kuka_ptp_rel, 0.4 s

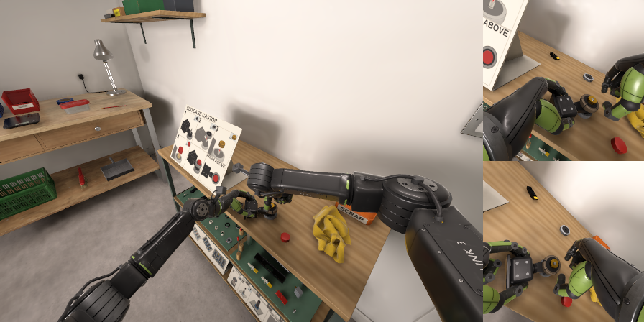R joints 85 21 -97 86 -129 94 -71, 568 -129 73, -1 -2 -100, 73 -69 1, 18, tips 16 23 106, 17 70 107, 6 44 74, -10 41 66, -21 39 60. L joints 41 13 -43 70 66 -37 32, 592 -56 32, -9 -82 -56, -99 11 -1, 45, tips 16 -17 124, 25 -77 125, 7 -77 125, -10 -43 56, -22 -41 51. Torso joints 388. Base. Camera 109 -3 575, 83 -2 -56, -3 -100 0

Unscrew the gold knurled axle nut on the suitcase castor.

R: PTP_REL {A1 -2.55, A2 -3.36, A3 0.02, A4 -6.83, A5 -0.30, A6 -0.40, A7 4.37}
L: PTP_REL {A1 -0.03, A2 0.04, A3 -0.01, A4 0.12, A5 -0.08, A6 0.00, A7 0.10}
L: GRIP(30.0)
